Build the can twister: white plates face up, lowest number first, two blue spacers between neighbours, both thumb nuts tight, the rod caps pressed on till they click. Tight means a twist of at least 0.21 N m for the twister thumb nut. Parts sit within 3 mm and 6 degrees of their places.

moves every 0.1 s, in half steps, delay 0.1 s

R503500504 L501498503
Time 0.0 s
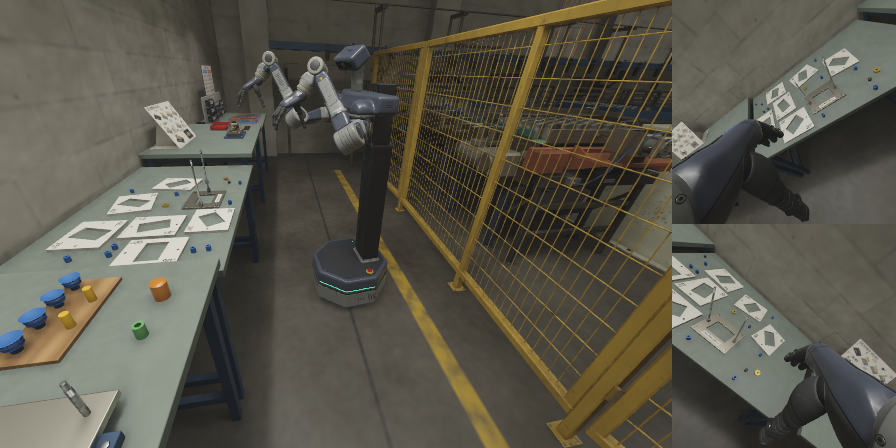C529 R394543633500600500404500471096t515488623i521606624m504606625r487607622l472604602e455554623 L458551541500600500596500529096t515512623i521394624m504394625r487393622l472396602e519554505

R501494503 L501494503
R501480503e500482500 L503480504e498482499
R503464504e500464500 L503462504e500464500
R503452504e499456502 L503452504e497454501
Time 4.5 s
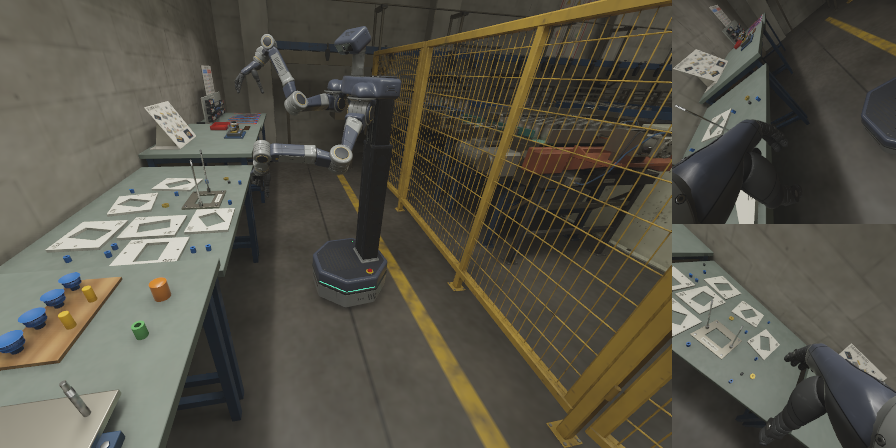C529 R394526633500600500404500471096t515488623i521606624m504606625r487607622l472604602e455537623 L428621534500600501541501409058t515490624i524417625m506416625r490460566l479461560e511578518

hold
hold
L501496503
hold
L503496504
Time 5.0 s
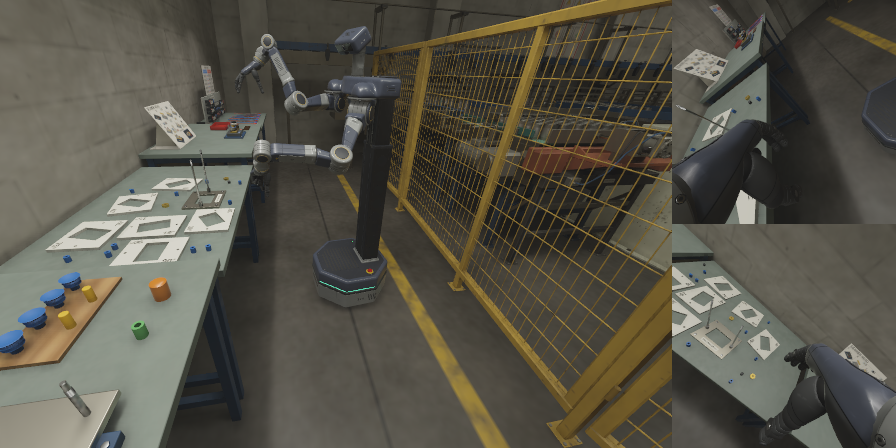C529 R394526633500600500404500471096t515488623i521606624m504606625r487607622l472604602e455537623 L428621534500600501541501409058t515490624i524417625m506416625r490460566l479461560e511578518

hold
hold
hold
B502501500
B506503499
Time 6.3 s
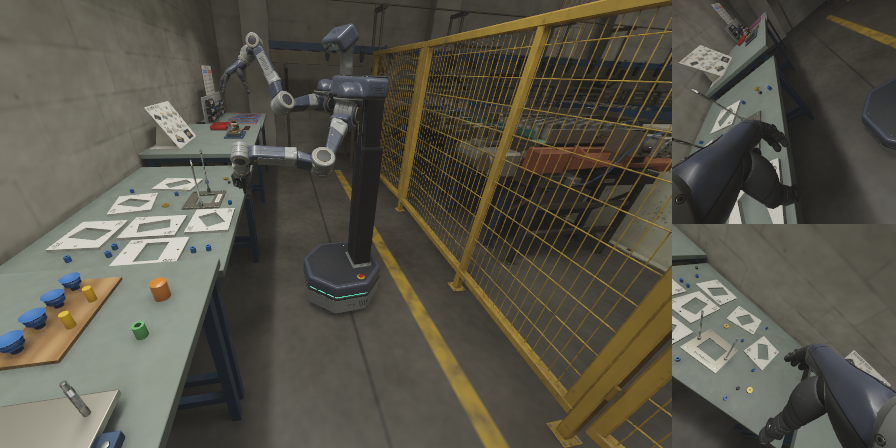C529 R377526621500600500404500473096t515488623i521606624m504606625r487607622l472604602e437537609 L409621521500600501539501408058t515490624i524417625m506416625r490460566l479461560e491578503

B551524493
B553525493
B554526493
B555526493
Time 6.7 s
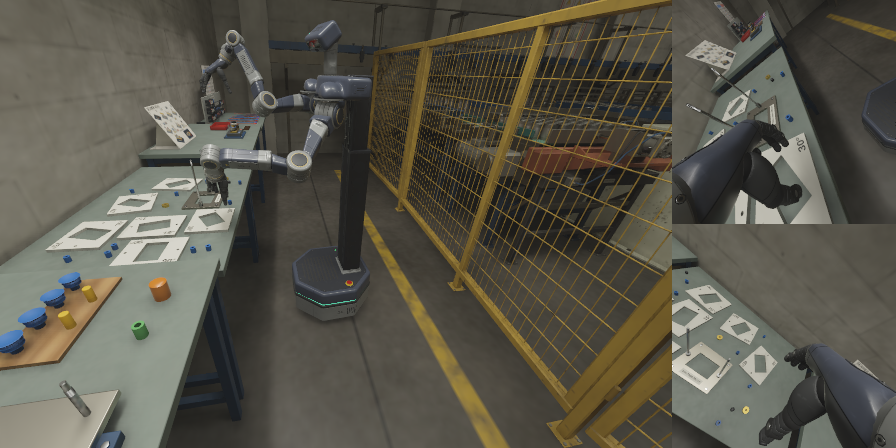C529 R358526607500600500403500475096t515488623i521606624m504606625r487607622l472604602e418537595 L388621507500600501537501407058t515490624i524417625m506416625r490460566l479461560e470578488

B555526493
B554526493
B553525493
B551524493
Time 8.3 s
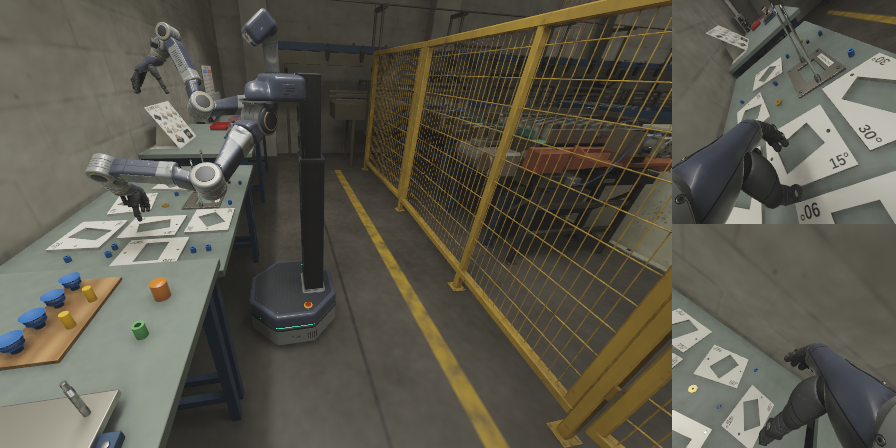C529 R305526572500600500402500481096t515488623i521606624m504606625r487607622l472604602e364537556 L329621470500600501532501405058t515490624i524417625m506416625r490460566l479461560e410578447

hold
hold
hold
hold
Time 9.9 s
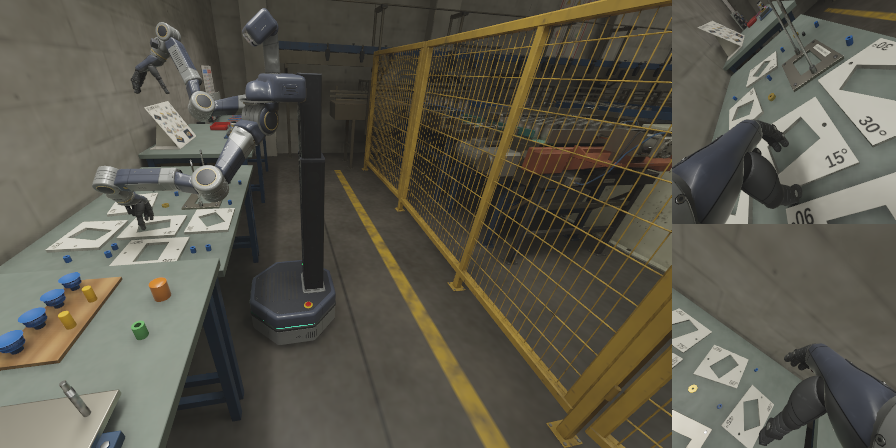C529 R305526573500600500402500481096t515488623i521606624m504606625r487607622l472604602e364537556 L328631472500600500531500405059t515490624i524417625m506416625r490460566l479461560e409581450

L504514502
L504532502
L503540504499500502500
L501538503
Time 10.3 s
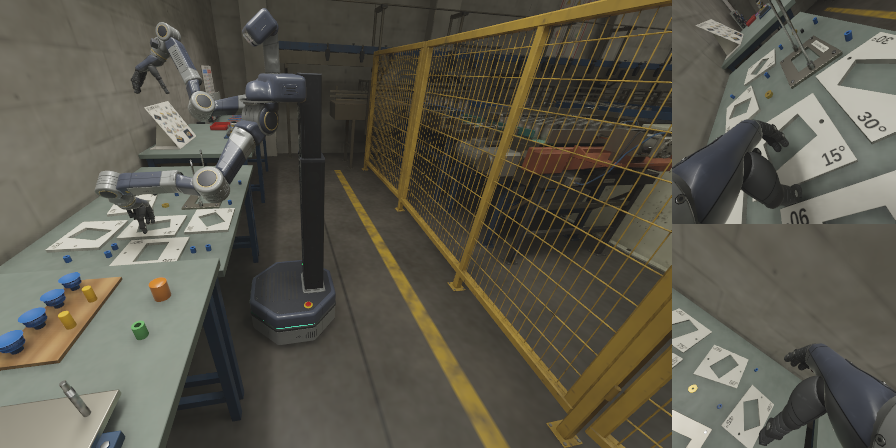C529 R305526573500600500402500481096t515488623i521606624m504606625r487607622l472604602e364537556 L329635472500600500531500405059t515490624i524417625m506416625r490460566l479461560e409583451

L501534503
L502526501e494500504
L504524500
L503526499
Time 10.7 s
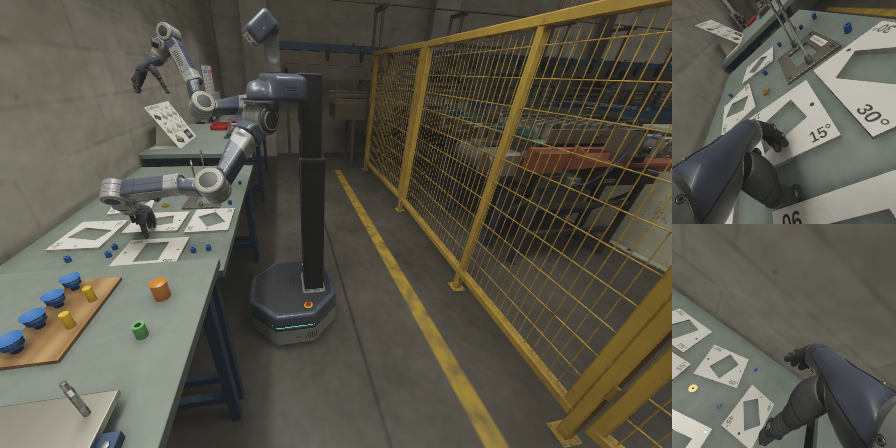C529 R306525573500600500402500481096t515488623i521606624m504606625r487607622l472604602e364537556 L328640472499600501531502405058t515490624i524417625m506417625r490460566l479461560e409584452

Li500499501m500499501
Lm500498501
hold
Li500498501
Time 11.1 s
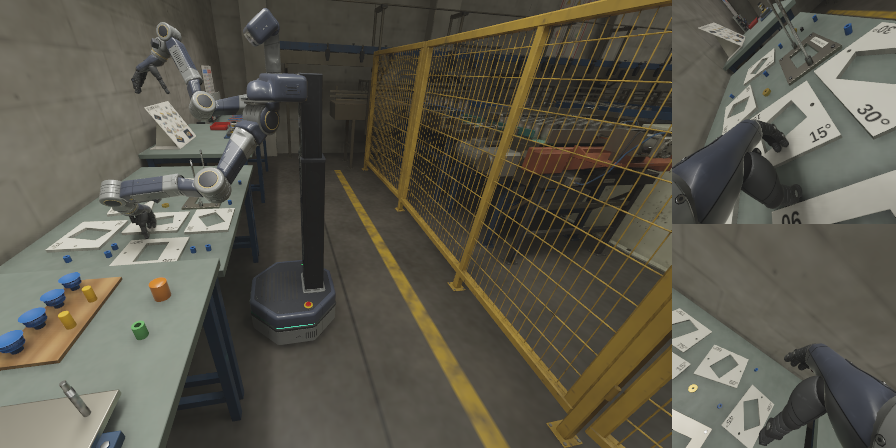C529 R305526573500600500402500481096t515488623i521606624m504606625r487607622l472604602e364537556 L328640472498600503531503405058t515490625i524417625m506417625r490460566l479461560e409584452

L504520500m500497502
L504506500
L504488502i500498501
L501470512
L499458526495502497500
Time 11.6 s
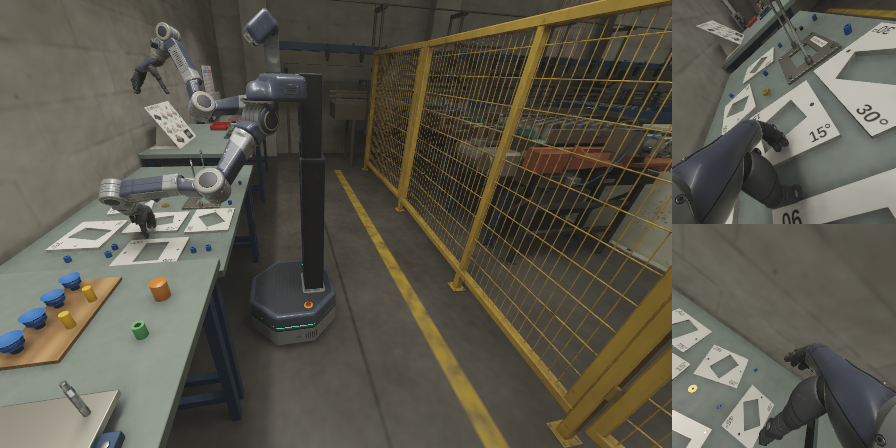C529 R305526573500600500402500481096t515488623i521606624m504606625r487607622l472604602e364537557 L328640472499600501531502405060t515490625i524415626m506415626r490460566l479461560e409584452

L497482540493504497500i500501499m500501499
L493516548
L495538531496502498500m500501499
L499544511
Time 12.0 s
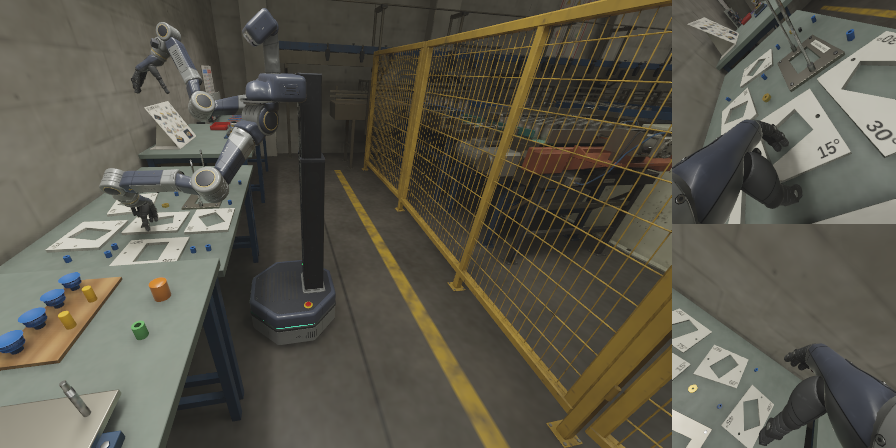C529 R305526573500600500402500481096t515488623i521606624m504606625r487607622l472604602e364537556 L327637479501600498529497404060t515490624i524416625m506416626r490460566l479461560e407584453

L501540503e497506507
L504530502e496504505
L504528500e497504507
L503528499
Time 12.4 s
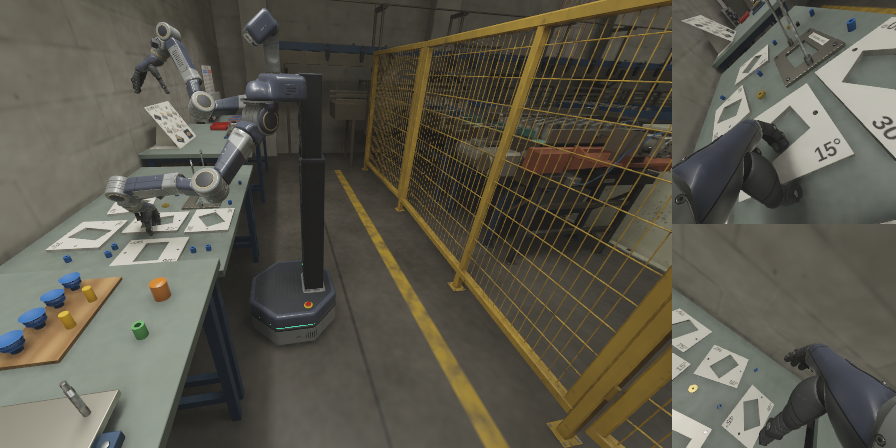C529 R306525573500600500402500481096t515488623i521606624m504606625r487607622l472604602e364537556 L327643481500600498529498404058t515490624i524417625m506418624r490460566l479461560e406585454

L503528499i500499501
Lm500497502
hold
Li500498501m500496502
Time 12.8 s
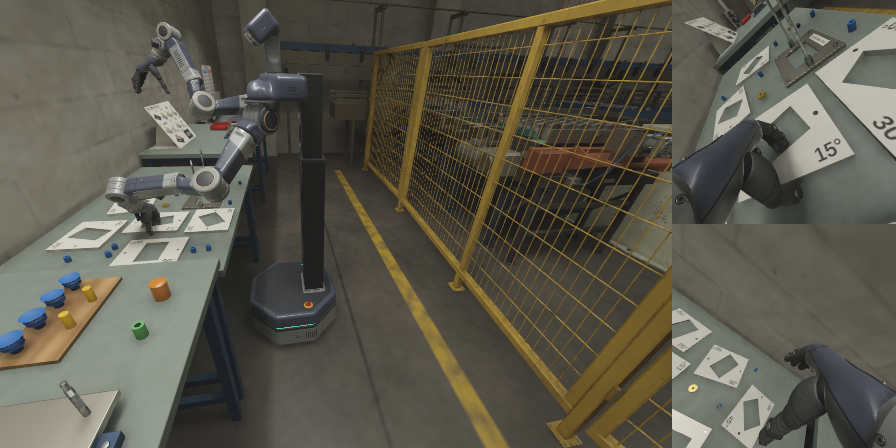C529 R305526573500600500402500481096t515488623i521606624m504606625r487607622l472604602e364537556 L327643481500600499529499404058t515491624i524418625m506418624r490460566l479461560e406585455

Lt499499500i500497501m500495502
R495498502
R487492505502500505500e491500509 Li499497501m500494502
R475484511504498511500e482506520 Lt499499500
R464478516505496513500e471504533 Li499496501m500494502
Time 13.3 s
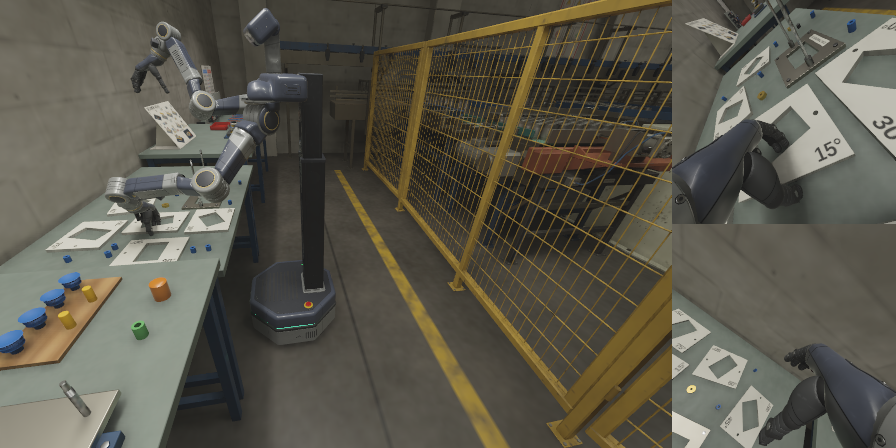C529 R304525573498600501402498481096t515488623i521606624m504606625r487607622l472604602e363537557 L327643481500600500529500404058t515491624i524418625m506418625r490460566l479461560e406585455

R455472521508496517500e463508547 Lt499499500m500493502
R447470524509494518500e457506559
R441474528511492518500e454508569 Lm500493502
R437480535512492517500e457510577 Li499496501m500493502
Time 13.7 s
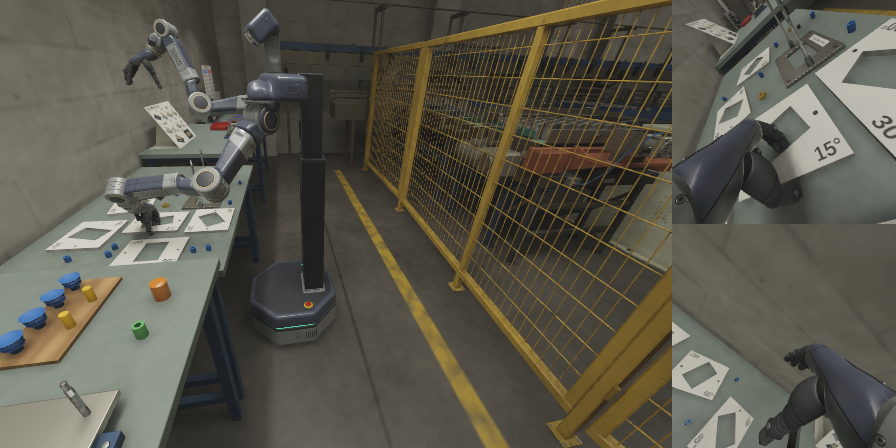C529 R295519578487599507403488477096t515488623i521606624m504606625r487607622l472604602e356538567 L327643481500600500529500404058t515490624i524417626m506417625r490460566l479461560e406585455

R436490538514492513500e458508591
R433502544511492510500e462510599 Lm500492502
R435518554509492504500e471514605 Li499496500
R439534564507494499500e477512615
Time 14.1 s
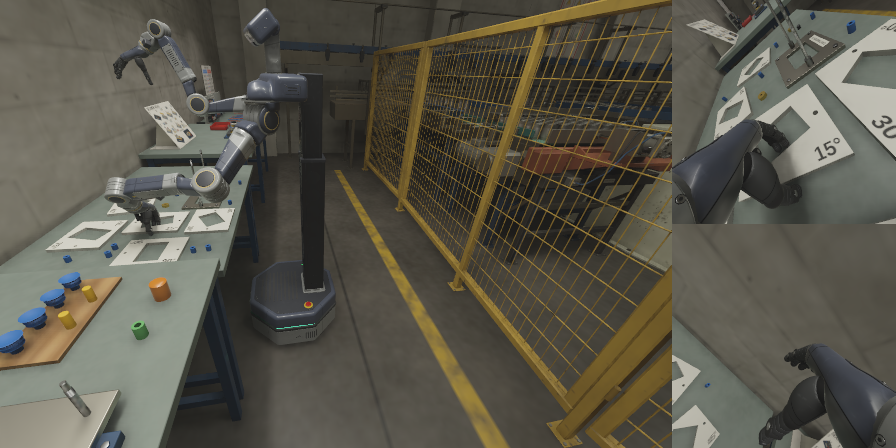C529 R280516586476596516407482469096t515488623i521606624m504606625r487607622l472604602e347540587 L327643481500600500529500404058t515490624i524417626m506417625r490460566l479461560e406585455

R443550575503496493500e487510618
R450560585497498488500e500510615
R460568591493502488500e507510613 Lt500501500i499496500m500492502
R470574597489506486500e515512606
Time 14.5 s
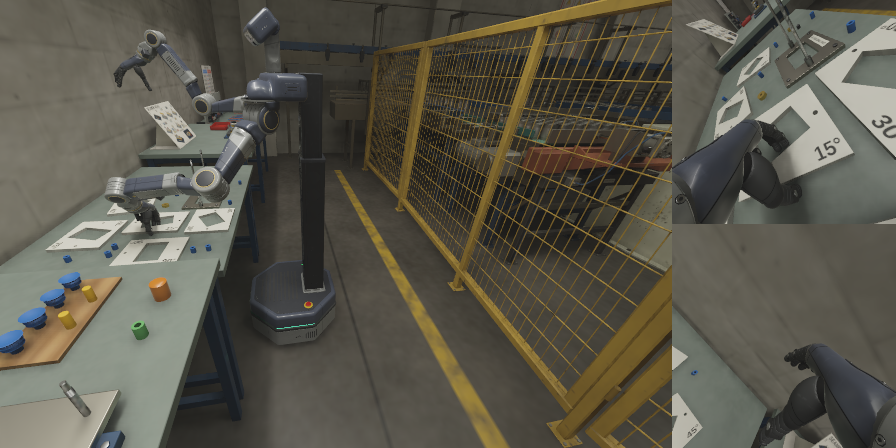C529 R268526602481596518407488466096t515488623i521606624m504606625r487607622l472604602e344542612 L327643481500600500529500404058t515490624i524417626m506417625r490460566l479461560e406585455

R480572599487508485500e520510593 Li499495500
R488566596484510486500e525506584 Lm500491502
R496560589484510488500e527506574
R502550576485510489500e526504558
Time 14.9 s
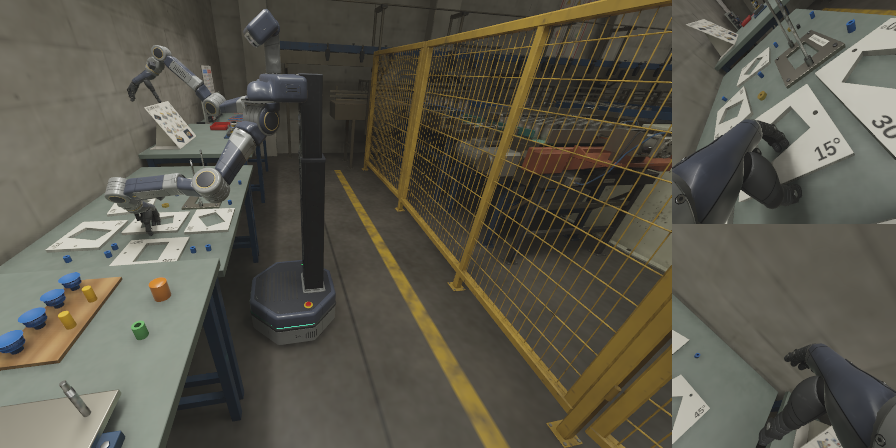C529 R264541623493599510404496472096t515488623i521606624m504606625r487607622l472604602e348544633 L327643481500600500529500404058t515490624i524417625m506417625r490460566l479461560e406585455

R504540562488510492500e521504545 Lt501501500
R504530544492508494500e517500534 Lm500490502
R501518527495506497500
R499506511 Li498495500
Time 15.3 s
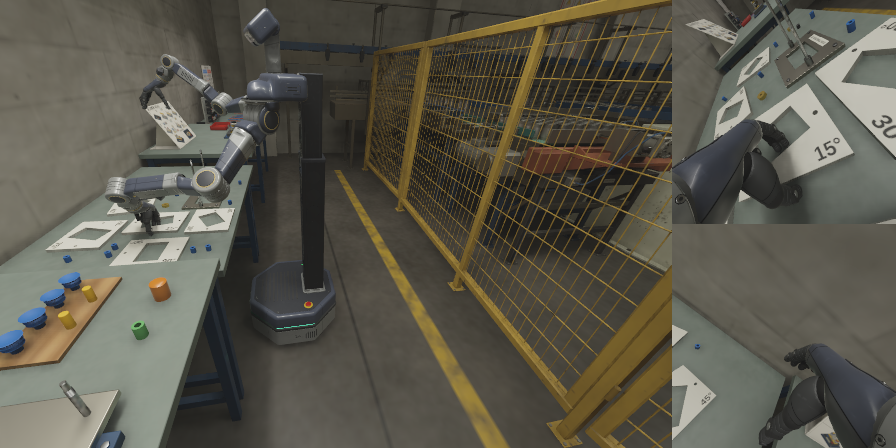C529 R266551637500600501402500479096t515488623i521606624m504606625r487607622l472604602e353544644 L327643481500600500529500404059t515490624i524417625m506417625r490460566l479461560e406585455

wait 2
R499500497 Li499495500m500490502
hold
Lm500489502
R497500496
hold
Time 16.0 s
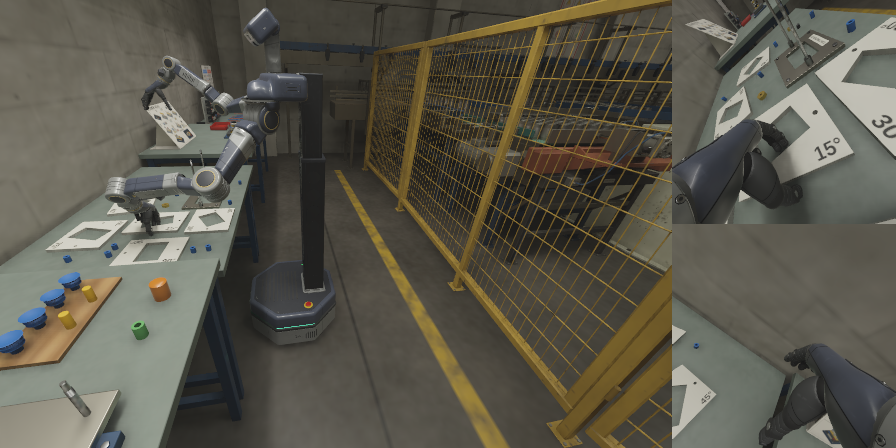C529 R266551639500600500402499481096t515488623i521606624m504606625r487607622l472604602e353545645 L327643481500600500529500404059t515490624i523416625m506417625r490460566l479461560e406585455

R499500497 Li500496500
Lt499500500
Lt499497500i500500501m500495502
Lt500495500i500504500m500503501
Lt500495500i500505500m500504501
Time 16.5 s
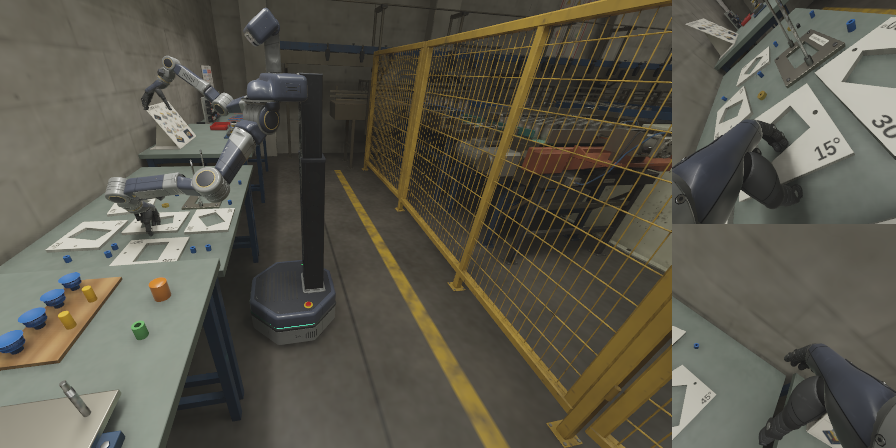C529 R266551639500600500402499481096t515488623i521606624m504606625r487607622l472604602e353545645 L327643481500600500529500404060t515490624i523415625m507417625r490460566l479461560e406585455

Lt500495500i500505500m500505500
Li500505501m500504501
Li500505501m499504501
Lt500495500m499504501
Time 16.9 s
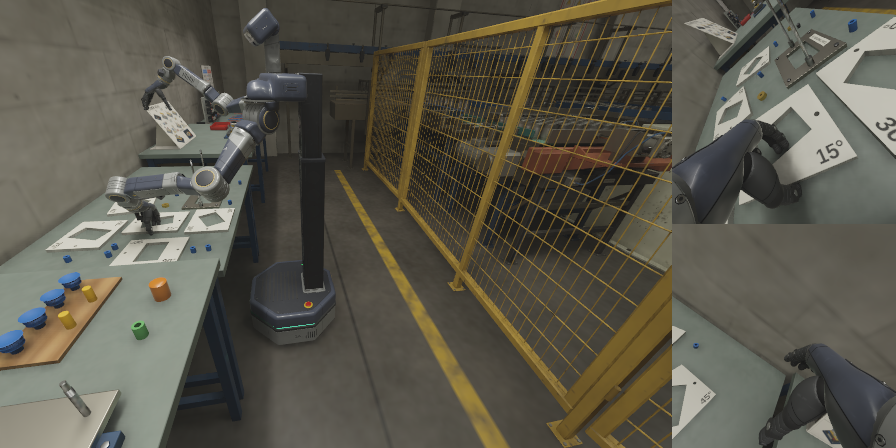C529 R265552639500600500402500481096t515488623i521606624m504606625r487607622l472604602e353545645 L326643482500600499529499404054t515489624i524420625m507421625r490460566l479461560e406585455

Lt500501500i500505500m500504500
R500500496 Lm500505500
hold
Lm500504500
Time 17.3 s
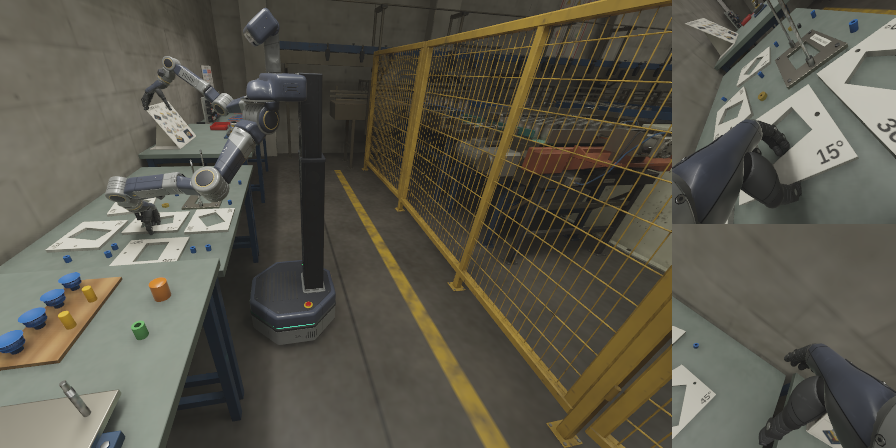C529 R265552639500600500402500481096t515488623i521606624m504606625r487607622l472604602e353545645 L326643482500600500529500404050t515488624i524421625m506426625r490460566l479461560e406585455

Lm500504500
Lm500504501
Li500500501m500504501
Lm500504500
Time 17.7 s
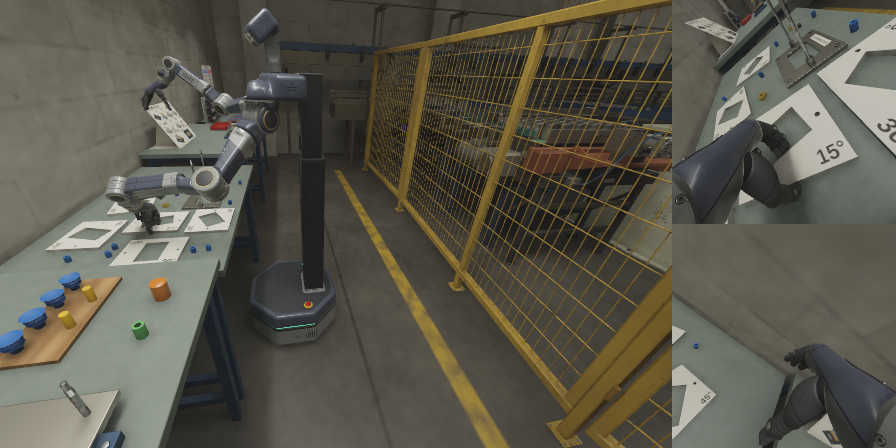C529 R265552639500600500402500481096t515488623i521606624m504606625r487607622l472604602e353545645 L326643482500600499529499404047t515488624i524421625m506431625r490460566l479461560e406585455

Lm500504500
Lt500494500i500502500m500502500
Lt502476496i499511499m499509497r500500498l500500498
Lt503459489i498520497m499517493r500500497l501500497
Lt505454484i498525495m499520491r500500497
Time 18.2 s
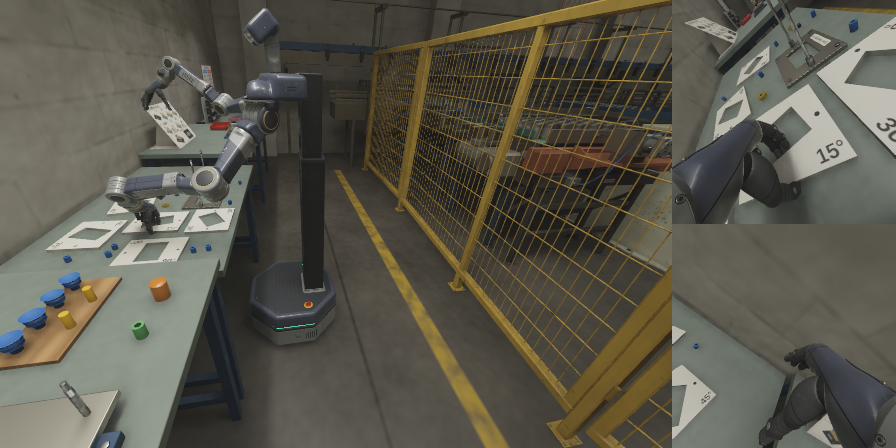C529 R265552639500600500402500481096t515488623i521606624m504606625r487607622l472604602e353545645 L326643482500600499529499404044t515484624i524420625m506432625r490460565l479461559e406585455

Lt504457484r500500497l501499497
R500500496501500498500 L508512493t504455482i498521494m499525490r500500497
L508492493i498521495r500500497l500500498
L506468496496498498500r500500497l500500498
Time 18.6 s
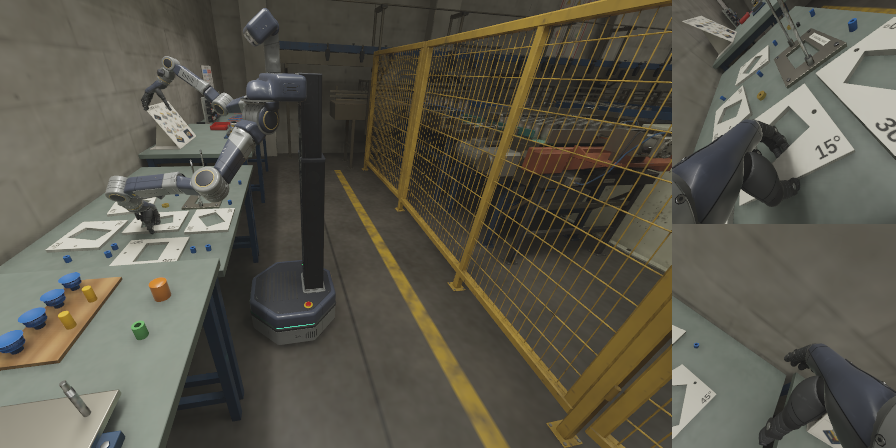C529 R265552639500600500402500481096t515488623i521606624m504606625r487607622l472604602e353544645 L326643482501600498529498404038t516481624i523427624m505431625r490460561l479460555e406585455

L505442504496496498500t504457483i499520495m500524490l500500498
L507420514498490499500t503465488i499516496m500521492r500499497l500499498
L508408521500482500500t503462486i499518495m500523490l500499498e510480478
L509400528502478501500t503458484i498521494m500525489e509478476
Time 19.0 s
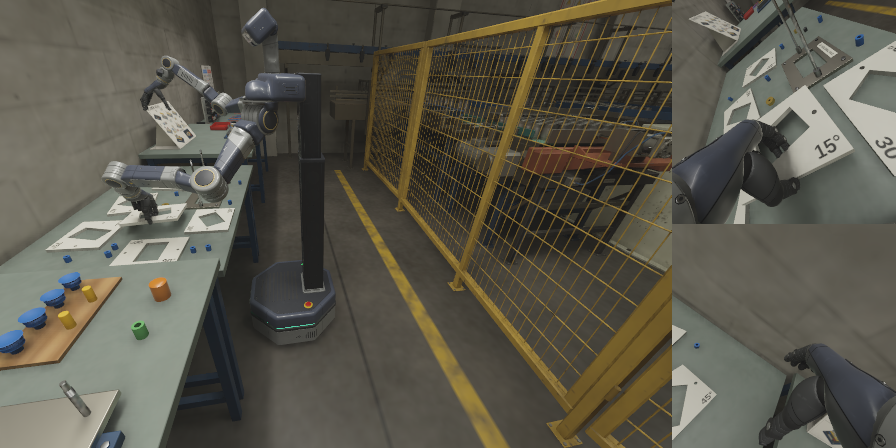C529 R265552638501600500402501481096t515488623i521606624m504606625r487607622l472604602e353544645 L327630483502600496535496406038t516481624i523427625m505430626r490460558l479460553e408583452

L509394533502474501500t503456482m500526488r500499499l500499499e505476480
L509390533502472501500i498522494l500499499e499474484
L510390536502472501500r499499499e492470485
L511390538502472501500r499499499e484464486
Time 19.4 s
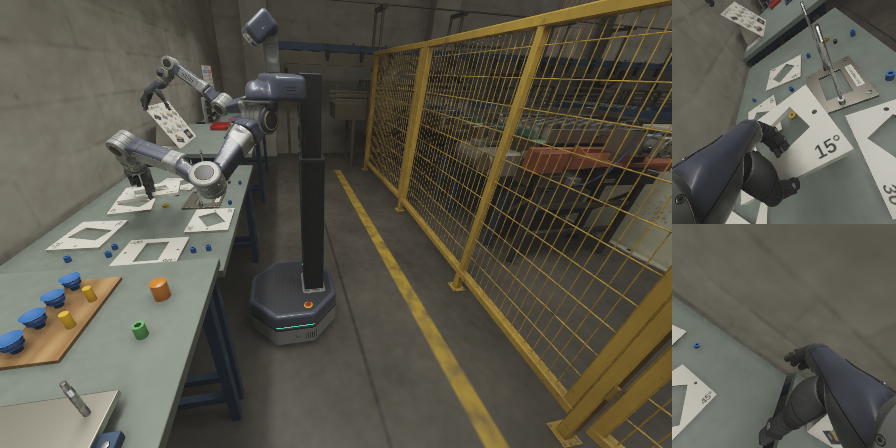C529 R265552638501600500402501481096t515488623i521606624m504606625r487607622l472604602e353544645 L329609489502600497550496414038t516481624i523427625m506430626r490459557l478459551e409578447

L512394541502472501500e477456487
L514402555503470499500
L516414569503468499500
L522434585502466501500
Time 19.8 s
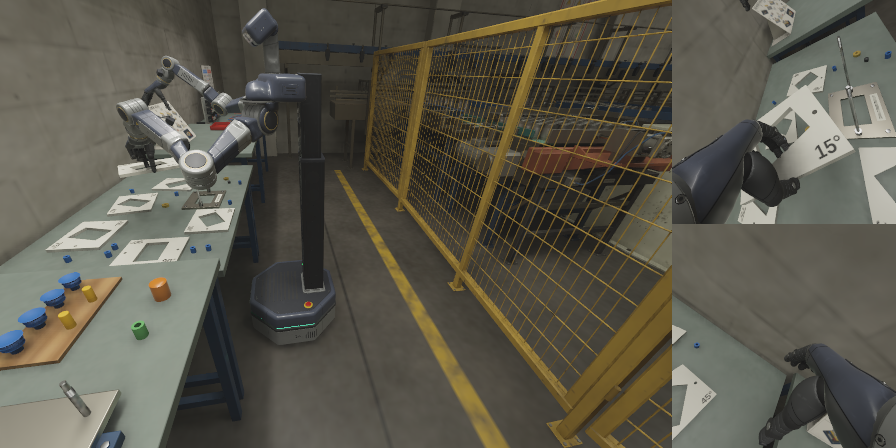C529 R265552638501600500402501481096t515488623i521606624m504606625r487607622l472604602e353544645 L331584501503600498570496429038t516481624i523427625m506430626r490458556l478458551e405568444

L524454600502466501500
L525474607502468501500e443470528
L526488609504470502500e437468541
L525496602503470504500
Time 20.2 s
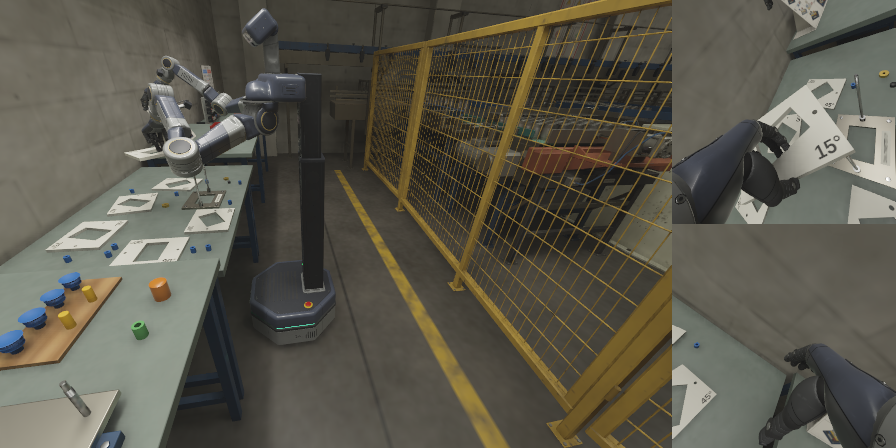C529 R265552639501600500402501481096t515488623i521606624m504606625r487607622l472604602e353544645 L336576523503600499585497448038t516481624i523427625m506430626r490458556l478458551e394561449

L523498592503472504500
L520498571502480501500
L514498551
L508498526
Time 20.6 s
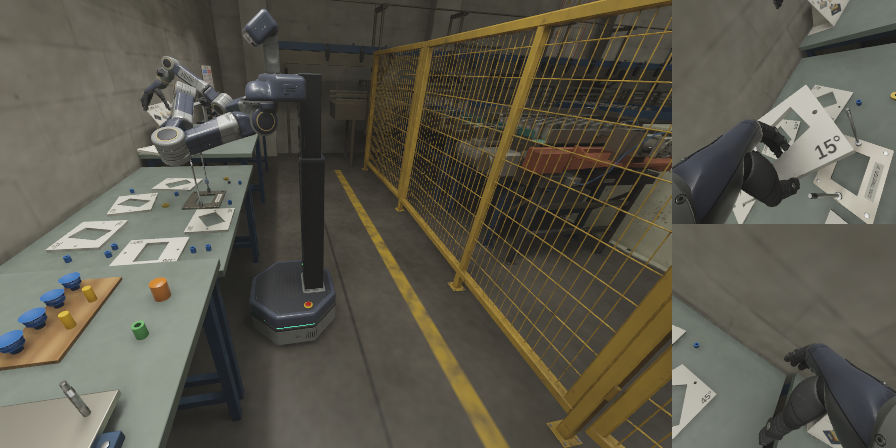C529 R265552639501600500402501481096t515488623i521606624m504606625r487607622l472604602e353544645 L340576540502600500593498463038t515481624i523427625m506430626r490458556l478458551e380556460

hold
hold
hold
L504498500
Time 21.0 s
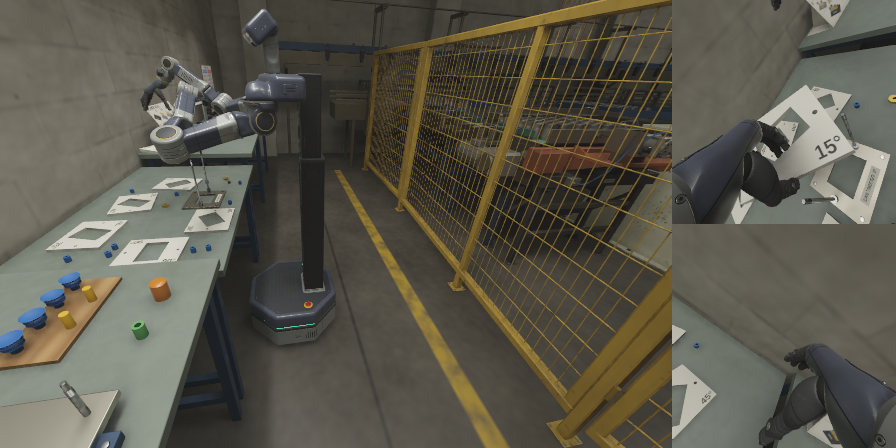C529 R265552639501600500402501481096t515488623i521606624m504606625r487607622l472604602e353544645 L341576544502600500593498464038t515481624i523427625m506430626r490458556l478458551e378555463

hold
R506498501
R509498500
hold
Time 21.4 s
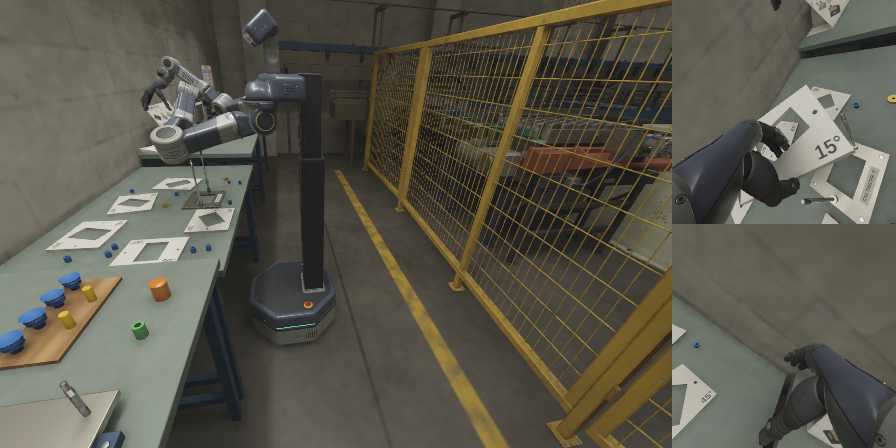C529 R265552639501600500402501481096t515488623i521606624m504606625r487607622l472604602e353545645 L341576544502600500593498463038t515481624i523427625m506430626r490458556l478458551e378555463

hold
hold
Lt505456483m499527488r500499500 B499497503
B497490512
B493481523
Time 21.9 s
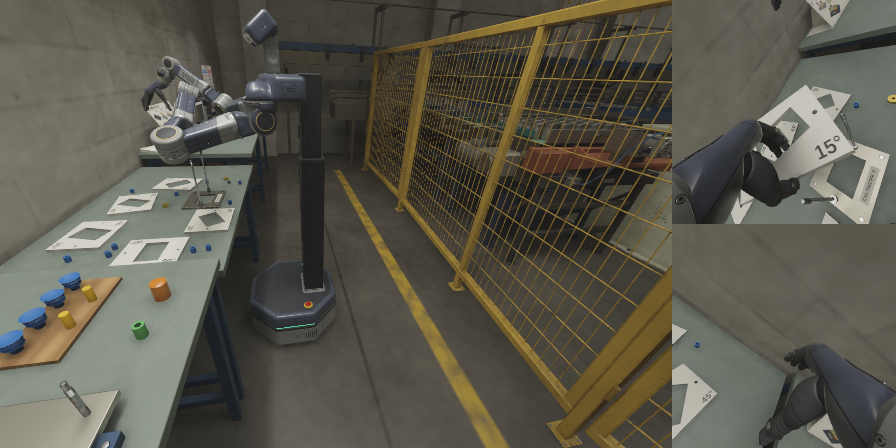C529 R266552639501600500402501481096t515488623i521606624m504606625r487607622l472604602e353545645 L341576544502600500593498463038t515481624i523427625m506430626r490458556l478458551e379555463

B490471535
B488462545
Lt501455482 B487454553
B485448560
